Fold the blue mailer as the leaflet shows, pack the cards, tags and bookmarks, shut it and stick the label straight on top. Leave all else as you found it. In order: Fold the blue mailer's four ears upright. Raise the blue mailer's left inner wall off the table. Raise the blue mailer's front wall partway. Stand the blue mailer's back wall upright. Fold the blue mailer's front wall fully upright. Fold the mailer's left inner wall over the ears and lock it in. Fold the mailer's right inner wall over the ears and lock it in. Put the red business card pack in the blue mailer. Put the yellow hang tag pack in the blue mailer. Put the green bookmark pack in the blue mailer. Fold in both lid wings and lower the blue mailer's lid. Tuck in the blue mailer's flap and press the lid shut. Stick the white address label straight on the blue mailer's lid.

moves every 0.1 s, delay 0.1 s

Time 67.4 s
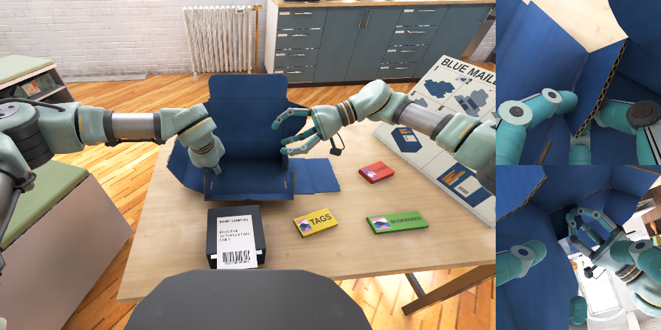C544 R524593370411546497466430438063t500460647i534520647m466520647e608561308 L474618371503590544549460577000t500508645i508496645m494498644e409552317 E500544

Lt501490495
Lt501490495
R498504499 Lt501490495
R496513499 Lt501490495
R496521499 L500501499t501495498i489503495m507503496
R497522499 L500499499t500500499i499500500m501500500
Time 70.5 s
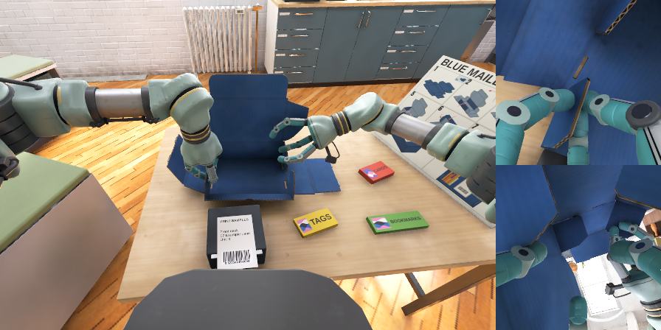C544 R523601370411546497466430437062t500461646i534520647m466520647e607566309 L475610351503599514549487586004t500509647i510494647m492495647e408544316 E500544

L499508512489500500500t500497499i498501499
L500512519486500500500t500494496i491506495m507504495
L500514521490500499500t500489493i484510491m514508490
L500515518t500485491i480512487m518511486
L499516515m517510487
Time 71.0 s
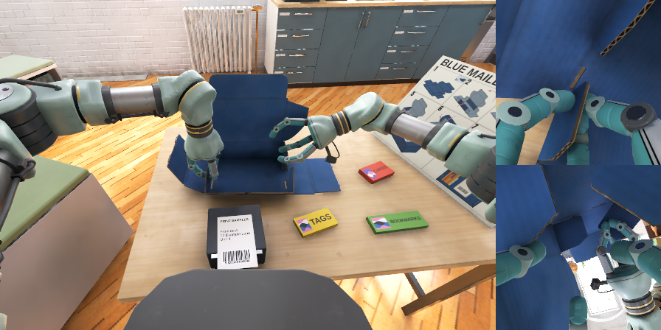C544 R523601370411546497466430437063t500460646i534520647m466520647e607565309 L475613356503600501549498587000t500506646i509494646m494496646e413546319 E500544

R500505499501499501500 L499516512500500500500
R501506498504496503500 L499514510
R503507497507494505500 L500511507
R504508497509492506500 L500507504
R504509496511492507500
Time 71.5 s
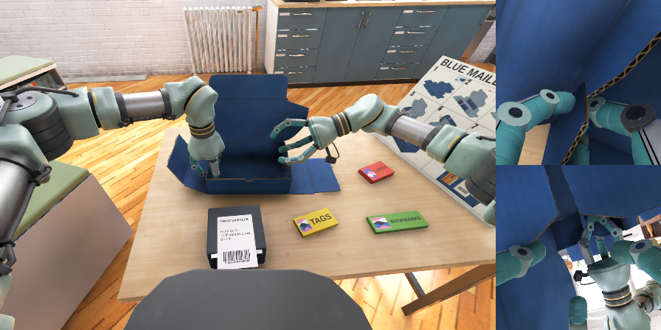C544 R524601370410544496470433433063t500460646i534520647m466520647e607567309 L474619361503600499549499587000t500506646i508493646m495497645e417550320 E500544

R504512496514493508500
R503514495516494509500 Lt500489493i484511489m514508490
R503516496517497508500 L500499500t500500497i495505495m503502496
R502515497514499506500 L500498500t500512500i507498500m490495501
R502513498i501500500 Lt500516501i511495501m486492502
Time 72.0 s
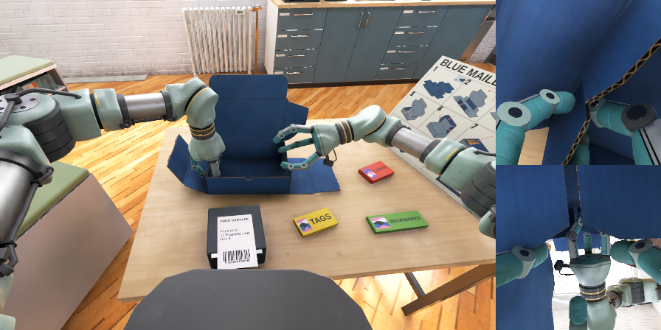C544 R525603368406534496484447417061t500463646i534520647m466520647e608574307 L475620362503600499549499587000t500507646i509494646m494497645e417551321 E500544

R501512499503500501500t500487501i504498500 L499489501t500515501i511494501m487492502
Rt500486502i506498501 L499473500t500507501i507496501m493495501
Ri510495501 L498457500i502499500m497497500
Ri511495501 L498449500t500499500
Rt500485501i512494501 L498456500
